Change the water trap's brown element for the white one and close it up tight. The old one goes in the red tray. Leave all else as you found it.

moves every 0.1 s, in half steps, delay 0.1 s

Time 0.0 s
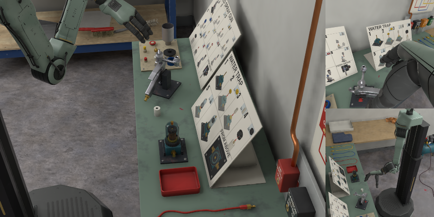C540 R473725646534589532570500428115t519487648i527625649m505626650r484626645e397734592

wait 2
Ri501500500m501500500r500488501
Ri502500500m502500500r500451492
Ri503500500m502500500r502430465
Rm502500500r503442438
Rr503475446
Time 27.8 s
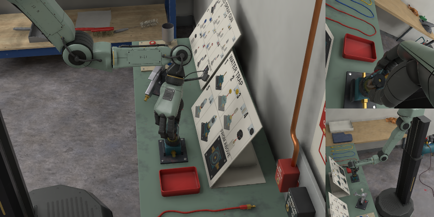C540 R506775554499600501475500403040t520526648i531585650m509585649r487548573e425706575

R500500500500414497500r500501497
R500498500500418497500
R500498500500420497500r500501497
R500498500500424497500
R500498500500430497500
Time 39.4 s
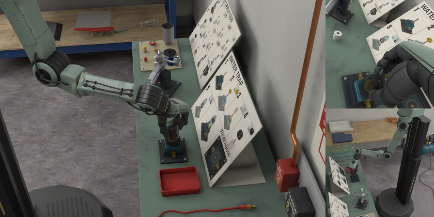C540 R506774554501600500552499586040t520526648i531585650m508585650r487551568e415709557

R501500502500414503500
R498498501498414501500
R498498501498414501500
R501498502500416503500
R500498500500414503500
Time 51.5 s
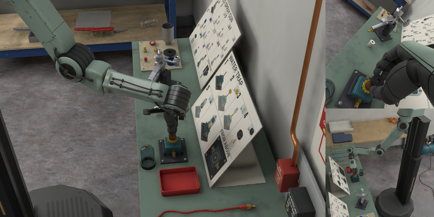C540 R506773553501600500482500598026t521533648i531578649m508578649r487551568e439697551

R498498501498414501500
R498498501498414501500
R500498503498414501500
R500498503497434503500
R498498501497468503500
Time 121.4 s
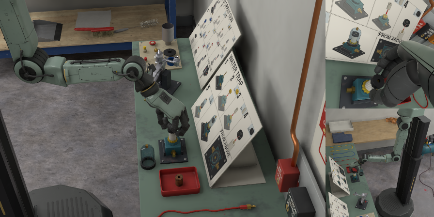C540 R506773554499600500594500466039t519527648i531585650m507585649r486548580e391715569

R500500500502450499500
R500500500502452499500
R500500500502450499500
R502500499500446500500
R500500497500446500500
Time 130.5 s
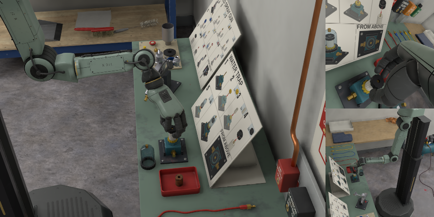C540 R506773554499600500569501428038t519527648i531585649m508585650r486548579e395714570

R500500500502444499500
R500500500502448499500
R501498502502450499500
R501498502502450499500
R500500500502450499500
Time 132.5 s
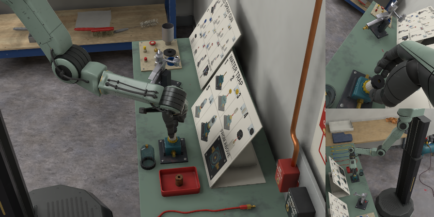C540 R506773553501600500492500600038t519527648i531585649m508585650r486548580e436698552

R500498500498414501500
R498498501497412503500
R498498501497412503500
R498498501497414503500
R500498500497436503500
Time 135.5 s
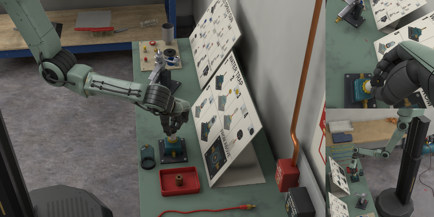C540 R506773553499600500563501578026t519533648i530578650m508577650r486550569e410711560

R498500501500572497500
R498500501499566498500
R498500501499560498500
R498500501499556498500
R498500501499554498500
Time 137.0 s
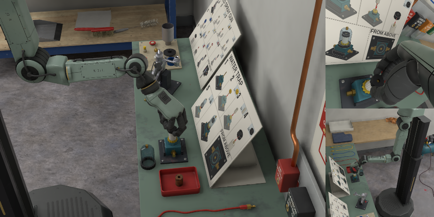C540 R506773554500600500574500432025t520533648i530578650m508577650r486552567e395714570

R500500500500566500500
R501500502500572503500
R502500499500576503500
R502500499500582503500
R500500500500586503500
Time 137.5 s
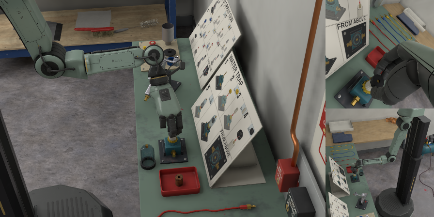C540 R506773554501600500515500401025t518533648i530578650m508577649r486552567e414710574

R500500500500586503500
R500500500501586502500
R499500498501586502500
R499500498503570503500
R499500498503536503500t505516496
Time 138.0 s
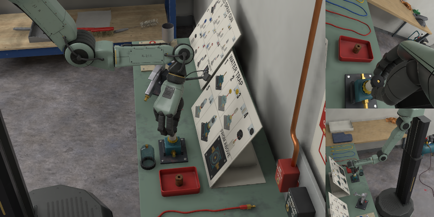C540 R506773554501600499438500421025t516533648i530578649m508578650r486552567e438699574

R497498500501510502500
R497498500501502502500
hold
hold
Rt504510498i499497499m499494498
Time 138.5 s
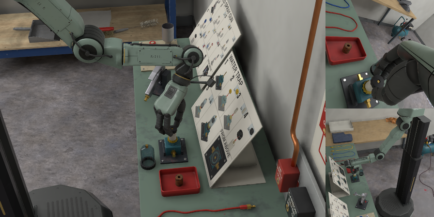C540 R506773554500600500431500427026t516533648i531578649m509578650r486552567e440698574

R497500500t501502500i500499500m500499500
Rt500499500i500501500m500501500
R498500501500498500500
R500500500t500500499i500501500m500501500
R500498500500498500500t500499500i500501500m500502500
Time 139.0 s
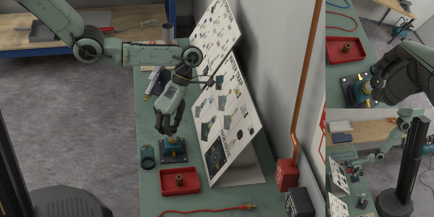C540 R506773554500600500432500427029t516530648i531579650m508579650r486552567e440698574

R500484500500490500500t500496500i500504500m500504500
R497470497500480500500t502492500i500508500m500508500r500498505
R484466488500470500500t503491500i500511500m500511500r500498506
R469468479500462500500t503491500i500511500m500511500r500499506
R457476471500456500500r500499507
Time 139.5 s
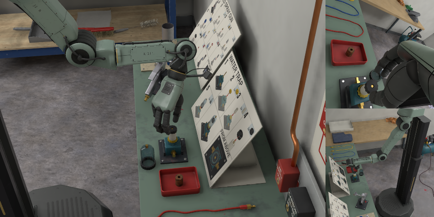C540 R503766551500600500450500414051t518521648i531591650m508591650r486550573e429704573

R446494462500452500500r500499506
R438508456500448500500r500499505
R436516457499444498500
R442524460499442498500
R459526472497444500500
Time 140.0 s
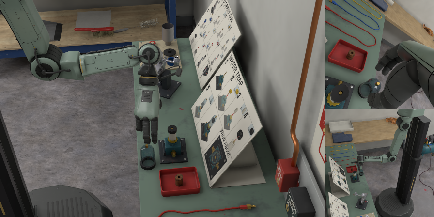C540 R487768540500600501498501400058t519517648i531594650m508594650r486549580e397714570

R476524484497452500500
R489514494499472498500
hold
R501502502
R500502500500500500500
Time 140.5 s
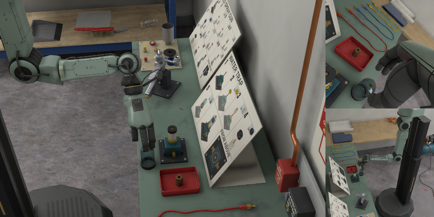C540 R484771538500600500521500402058t519517648i531594650m508594650r486549580e387715570

hold
hold
R500520500t501501500
R503542500m500499500
R503556500i500499500
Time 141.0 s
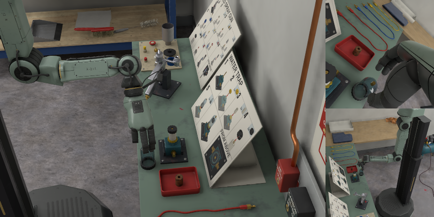C540 R484776538500600500521500402057t519518648i531594650m508594650r486549580e387715570

R500560500
R500554500
R500540500
R500520500
hold
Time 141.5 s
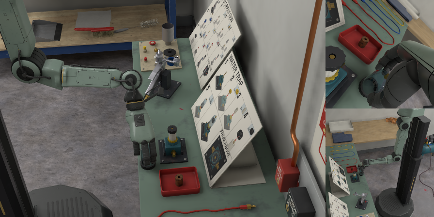C540 R484788538500600500521500402056t520518648i531593650m508593650r486549580e389715570

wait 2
Rt500502500i500499500m500498500
Rt500505500i500495500m500495500
Rt500508500i500492500m500495500
Rt500509500i500496500m500495500
Rt500503500i500496500m500495500
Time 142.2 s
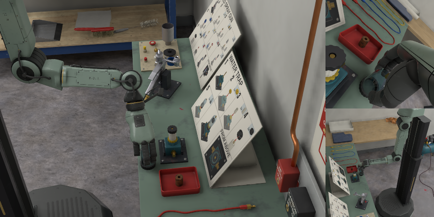C540 R484788538500600500521500402044t520525648i531587650m508588650r486549580e389715570

Rt500499500i500499500m500499500
Rt500505499i499496500m500497499r500500499
Rt501514498i499494499m500494498r500500496
Rt501519496i499492498m499492497
R500496500500498500500r500500496
R500490500500492500500t502519496i499490498m500490497r500500497
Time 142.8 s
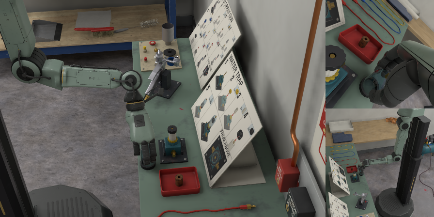C540 R484788538500600500521500402041t519526648i530586650m508586649r486549576e388715570

R500482500500474500500r500500497
R498478501500456500500r500501497
R497472500500448500500r500501497
R499466498500446500500
R501464502502446499500m499491498r500501497
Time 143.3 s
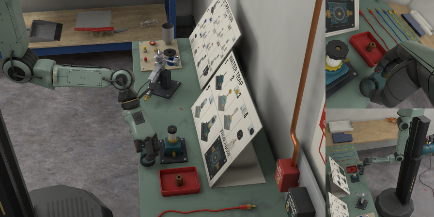C540 R484782538499600500553500415041t520526648i531586650m508586649r486550571e378715571

R503464503500448497500
R504466502499450498500
R504466502500450500500r500501498
R505466503500450500500
R507466505500452500500
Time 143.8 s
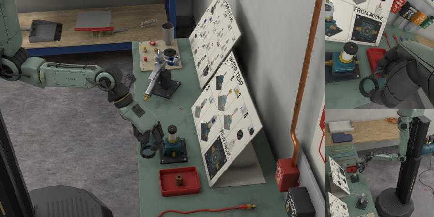C540 R485772539500600500587500451041t520526648i531586650m508586650r486551568e374714573

R508468506502450499500
R511468506502448499500
R512466508500446500500
R515466511501442502500
R519468513501436502500
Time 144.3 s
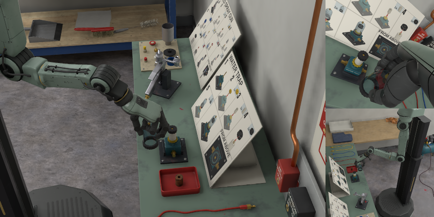C540 R488763541501600500600499500041t520526648i531586650m508586650r486552567e381715572

R523468514501434502500
R527470519501434502500
R530476522501432502500
R532482522501432502500
R534488524501434502500
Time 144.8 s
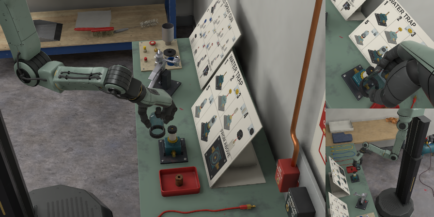C540 R495755546501600500581499559041t520526648i531586650m508586650r486552567e400713562

R534494524500436503500
R531500523500436503500
R527504522501438502500
R523506517501440502500
R517508514501442502500
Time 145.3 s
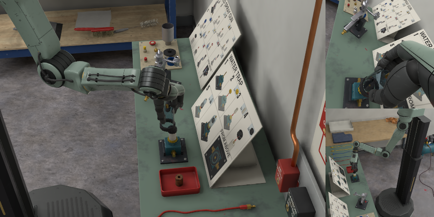C540 R503755552500600500532500595041t520526648i531586650m508586650r486552567e422706554

R514510509500444500500
R508510506500446500500
R504508502500454500500
R501504502500474500500
Rt501518496
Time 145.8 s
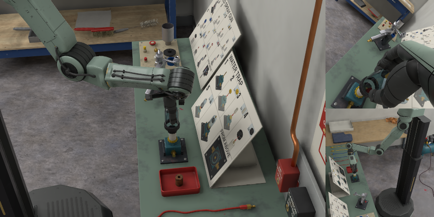C540 R506757554501600500485500599041t520526648i531586650m508586650r486552567e434700552

hold
hold
R500512500500488500500
R500526497500474500500
R502532499498470501500
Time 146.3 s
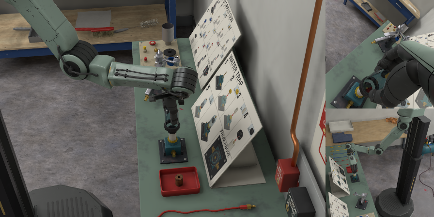C540 R506759554500600500475500597041t519526648i531586650m508586650r486552567e438698552

R503534500498468501500
R500536500500466500500
R500534500500466500500
R500526500500466500500
R500520500500468500500
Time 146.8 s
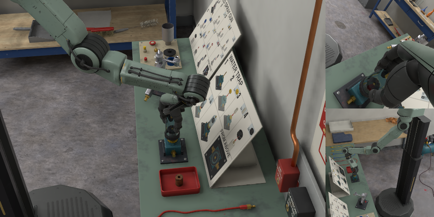C540 R506769553499600500446499584041t519526648i531586650m508586650r486552567e448690552

R500516500499470498500
R498514501499472498500
R500512500500480500500
R500512500500488500500
hold
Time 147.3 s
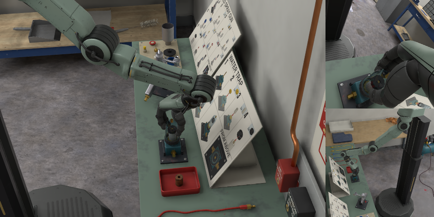C540 R506774553500600500427500569041t519526648i531586650m508586650r486552567e454685554

R498502501
hold
hold
R500502500500536500500
R499502498500572500500
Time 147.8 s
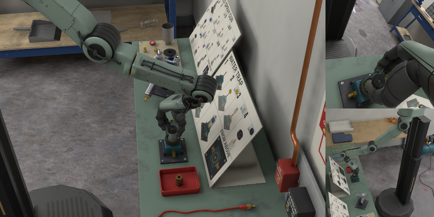C540 R506774554500600500429500570041t519526648i531586650m508586650r486552567e452687553

R499502498500586500500
R499502498500588500500
R499502498500586500500
R498502501502586499500
R498502501500586497500
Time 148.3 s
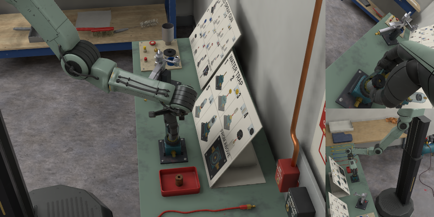C540 R506774553499600500501500600040t518526648i531586650m508586650r486552567e429703553

R497502500499586498500
R499502498500584500500
R500502500499582498500
R498502501499578498500
R497502500499572498500
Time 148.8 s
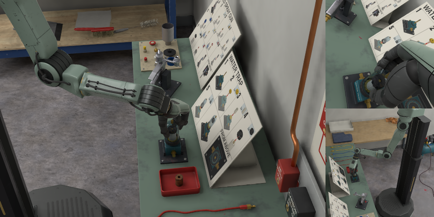C540 R506774554499600500573501569040t518526648i531585650m508586650r486552567e406712561

R499502498499566498500
R500502500499562498500t504518496
R497502500499558498500
R497502500499554498500
R500502500500552500500
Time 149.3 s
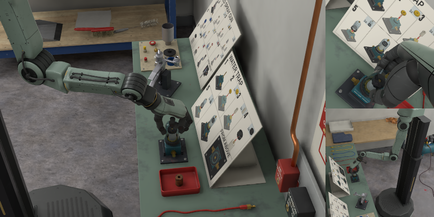C540 R506774554500600500599500516040t519527648i531586650m508586650r486552567e393714568

R498502501500550500500
R498502501499550498500
R498502501498550501500
R498502501498550501500
R500502500498550501500
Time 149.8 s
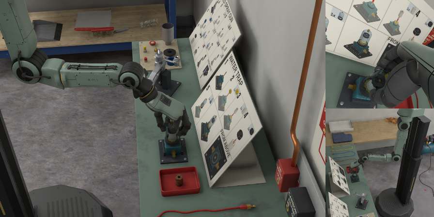C540 R506774554500600501595500469040t519526648i531586650m508586650r486552567e390715569

R500502500500552500500
R498502501500554500500
R498502501498556501500
R500502500498560501500
R500502500500566503500
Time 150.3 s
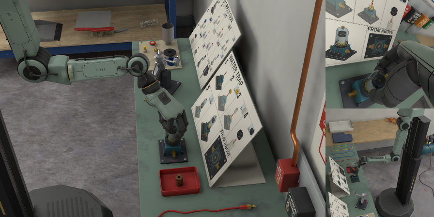C540 R506774554501600500567500426040t520527648i531586650m508586650r486552567e397714571

R500502500500570503500
R500502500500574503500
R500502500501578502500
R500502500501582502500
R500502500500584503500
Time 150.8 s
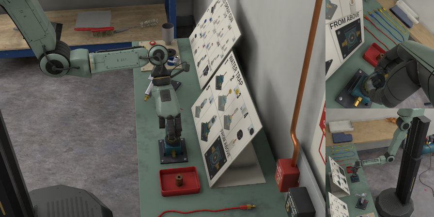C540 R506774554501600501502501400040t520526648i531586650m508586650r486552567e418709574

R502502499500586503500
R502502499500586503500
R502502499501584502500
R500502500501580502500
R500500500501552502500
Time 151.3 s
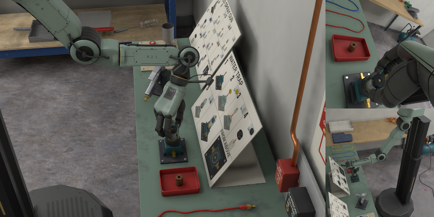C540 R506774554500600500428500430040t520526648i531586650m508586650r486552567e444695573

Rt500518497i498489498m501491498
hold
hold
R500502500t501515497i499492498m500493498
Rt500506499i500497499m500498499
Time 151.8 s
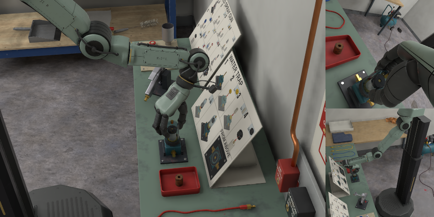C540 R506774554500600500418500442041t520525649i530585650m509586650r486552567e446694572

Rt500500499i500501500m500501500
Rt500499500
R499502498500496500500i500501500m500501500
R499500498500490500500t500499500i500501500m500501500
R500500500500462500500t500498500i500503500m500503500
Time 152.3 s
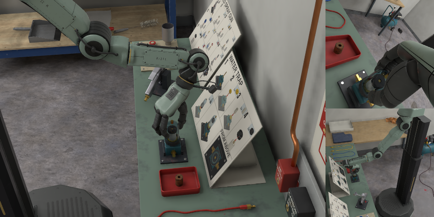C540 R506774554500600500421500439046t520523649i531587650m509587650r486552567e445695573

R501502502500432500500t499496500i500505500m500505500r500499503
R498500501499418498500t499497500r500497507
R498498501500414497500t500499500r500497509
R498500501500414497500r500498507
R500500500499414498500r500500505
